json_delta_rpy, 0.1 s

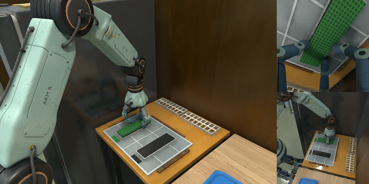R 440 99 828, 0 0 -100, 17 99 0, 45, tips 0 -37 146, 20 17 144, -21 17 144. Base. Camera -51 -412 1332, 62 63 -46, 68 -73 -7

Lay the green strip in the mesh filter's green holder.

{"arm": {"grip": 0.21}}
